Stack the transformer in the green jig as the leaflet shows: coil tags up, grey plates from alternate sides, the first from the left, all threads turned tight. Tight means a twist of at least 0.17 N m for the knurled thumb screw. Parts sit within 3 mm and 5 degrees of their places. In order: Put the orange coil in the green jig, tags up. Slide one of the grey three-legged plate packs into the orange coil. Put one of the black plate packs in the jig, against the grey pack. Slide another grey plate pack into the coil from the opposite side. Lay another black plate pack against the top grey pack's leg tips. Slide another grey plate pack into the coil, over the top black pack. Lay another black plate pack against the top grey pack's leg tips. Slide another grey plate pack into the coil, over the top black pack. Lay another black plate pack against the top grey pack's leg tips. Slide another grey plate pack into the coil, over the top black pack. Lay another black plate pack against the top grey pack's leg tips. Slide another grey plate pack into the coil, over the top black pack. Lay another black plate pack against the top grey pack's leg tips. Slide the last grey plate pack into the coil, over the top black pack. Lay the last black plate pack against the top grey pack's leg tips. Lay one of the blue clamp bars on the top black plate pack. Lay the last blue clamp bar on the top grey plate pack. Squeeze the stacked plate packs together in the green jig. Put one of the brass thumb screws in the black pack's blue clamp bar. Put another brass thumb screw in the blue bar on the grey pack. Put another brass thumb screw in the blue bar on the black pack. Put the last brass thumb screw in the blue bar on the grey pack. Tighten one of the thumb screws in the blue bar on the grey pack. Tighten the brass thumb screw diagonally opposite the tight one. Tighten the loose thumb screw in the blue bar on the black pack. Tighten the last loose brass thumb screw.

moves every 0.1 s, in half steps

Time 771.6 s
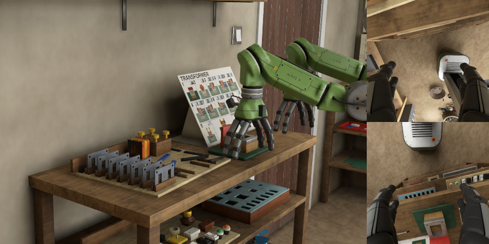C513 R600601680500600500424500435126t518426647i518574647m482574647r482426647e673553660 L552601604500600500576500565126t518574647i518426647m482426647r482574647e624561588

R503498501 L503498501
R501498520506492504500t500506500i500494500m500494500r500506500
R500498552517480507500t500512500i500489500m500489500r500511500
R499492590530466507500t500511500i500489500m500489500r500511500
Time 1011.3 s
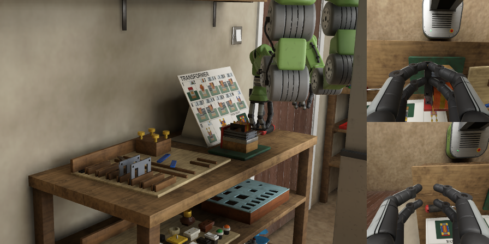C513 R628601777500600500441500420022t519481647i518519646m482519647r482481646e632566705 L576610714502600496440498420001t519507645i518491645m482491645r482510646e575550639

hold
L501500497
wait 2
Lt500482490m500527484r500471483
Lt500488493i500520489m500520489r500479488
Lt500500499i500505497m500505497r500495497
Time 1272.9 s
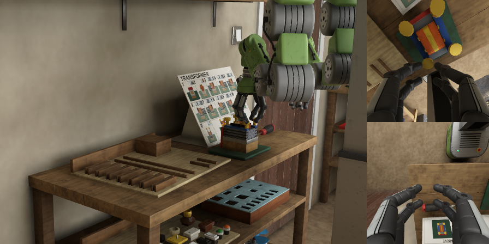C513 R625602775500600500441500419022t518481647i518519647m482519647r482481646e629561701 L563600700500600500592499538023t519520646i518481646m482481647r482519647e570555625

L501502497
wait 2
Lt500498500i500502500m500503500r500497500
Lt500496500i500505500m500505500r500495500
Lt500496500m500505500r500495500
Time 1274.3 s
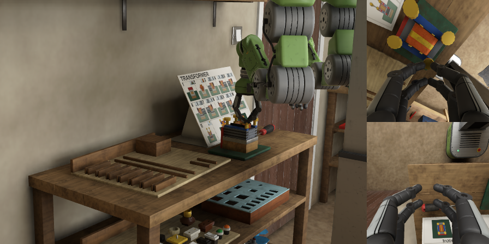C513 R624602775500600500441500419022t518481647i518519647m482519647r482481646e629560701 L561600699500600501600500495009t519512646i518487646m482494644r482507644e569559625

L488502506499612498500t500493497i500513495m500507497r500493497e494502514
L488502508497612499500r500492497e494494514
L492502511500612500500m500507497e497496515
L495502512500612500500r500493497e497498515
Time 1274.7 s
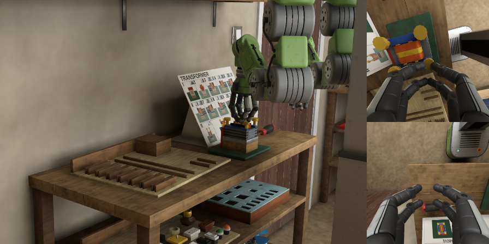C513 R625602775500600500441500419022t518481647i518519647m482519647r482481646e629560701 L558600702500600500554499416009t519512646i518487646m482494644r482506644e568558628

L497502513500612500500t500493497e497498517
Re500498500 L500502513500612500500t500494497i500512495m500506497r500494497e497502517
Re500496500 L505502513500612500500i500511495r500495497e500504518
L506502512500612500500t500494498r500495498e501502515
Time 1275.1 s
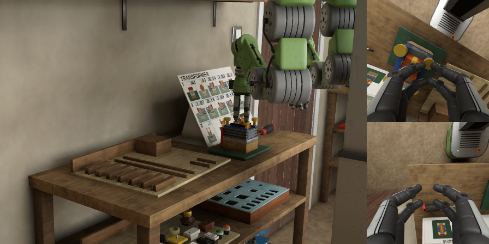C513 R625602775500600500441500419022t518481647i518519647m482519647r482481646e629560701 L557600706500600499473499404009t519512646i518488646m482494644r482506644e568558632

Re500498500 L510502511500612500500t500493497i500513495m500507497r500493497e503500514
L514500509500612500500t500491497i500515494m500509496r500491496
L514500506500612500500t500491496e505506509
L515502503500610500500e505502504
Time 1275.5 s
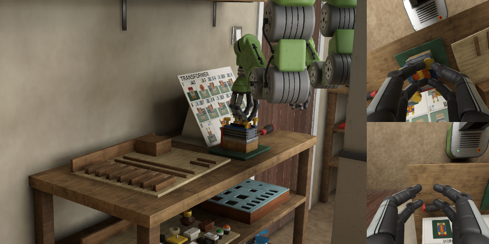C513 R625602775500600500441500419022t518481647i518519647m482519647r482481646e629560701 L560600708500600499409499458009t519512646i518488646m482494644r482506644e568559635

Re501498502 L515502499500610500500t500492496i500514494m500508496r500492496e505504502
L516500496500610500500e505504497
L514500493502610499500t500493497i500513495m500507497r500493497e505502493
L513500491502610499500e506502490
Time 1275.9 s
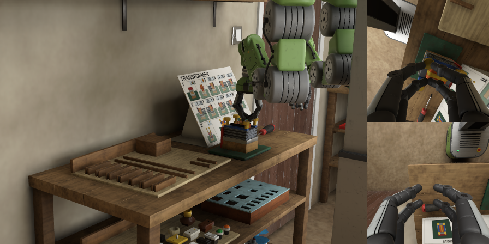C513 R625602775500600500441500419022t518481647i518519647m482519647r482481646e629559701 L564600708500600500408500539009t519512646i518487646m482494644r482506644e570559634

L511500487500610500500t499492497i500514494m500508496r500492496e505502488
L511502486500612500500e504502487
L508500485500612500500e503504485
Re500512504 L504500482502610499500t500493497i500513494m500507497r500493497e503504483
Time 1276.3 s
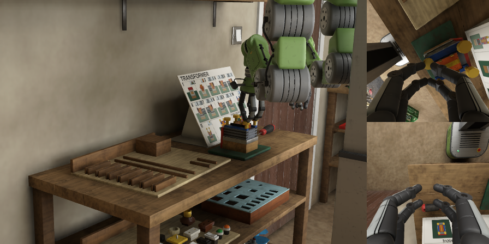C513 R625602775500600500441500419022t518481647i518519647m482519647r482481646e629559701 L566600705500600500468500595009t518512646i518487646m482494644r482506644e570559631

L502500481502612499500e501502479
L500500482500612500500t500494497i500512495m500506497r500494497
L496500484500610500500
L493500486502602499500
